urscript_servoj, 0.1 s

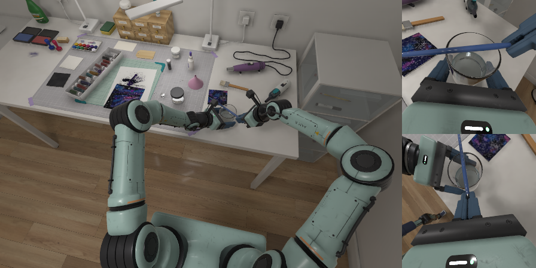R joints 27 54 45 90 133 -32 -30, 526 -58 94, 28 48 -83, 87 -50 0, 6. L joints 12 61 15 91 110 22 7, 562 -2 36, 56 -66 -50, -76 -65 1, 78. Torso joints 335. Camera 19 13 841, 47 10 -88, 20 -98 0
servoj([0.4670, 0.9446, 0.7774, 1.5672, 2.3142, -0.5666, -0.5239]) # right
rq_move(238) # right
servoj([0.2061, 1.0711, 0.2560, 1.5876, 1.9202, 0.3913, 0.1287]) # left
rq_move(44) # left
set_torso([0.335])

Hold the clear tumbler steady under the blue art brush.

servoj([0.4685, 0.9529, 0.7714, 1.5665, 2.3079, -0.5576, -0.5254]) # right
rq_move(255) # right
servoj([0.2072, 1.0716, 0.2575, 1.5864, 1.9156, 0.3892, 0.1347]) # left
rq_move(72) # left
